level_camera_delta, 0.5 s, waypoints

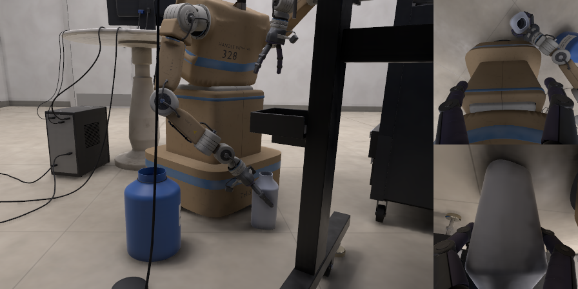R 189 441 1070, 68 73 9, -14 0 99, 93, tips 0 -57 146, 0 53 146. L 192 -20 1182, -16 97 16, -69 0 -73, 126, tips 0 75 146, 0 -74 147. Camera 547, 0 22 98, 100 -2 0

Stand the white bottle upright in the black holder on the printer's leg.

R500492500500501500480t500534497i500451490 L500500500
